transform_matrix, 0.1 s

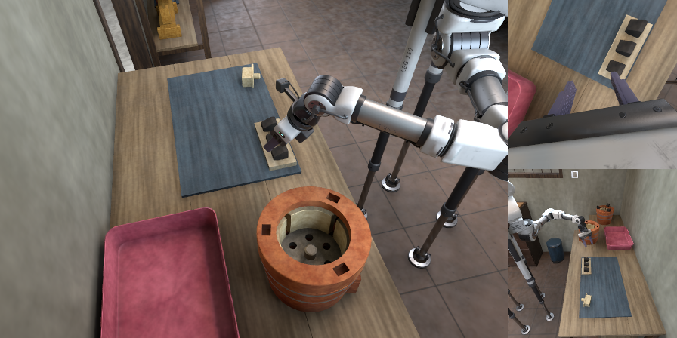R 673 -206 166, 6 -51 -86, -99 -10 -1, 61. Base. Camera 1158 250 834, -43 -49 -76, -71 70 -5
matrix: 0.084 -0.995 0.059 0.673 -0.851 -0.102 -0.515 -0.206 0.518 -0.007 -0.855 0.166; gripper: 0.061
base: 0.000 0.000 0.000

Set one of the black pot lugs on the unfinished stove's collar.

matrix: -0.110 -0.990 -0.089 0.643 -0.785 0.142 -0.603 -0.238 0.610 0.004 -0.793 0.146
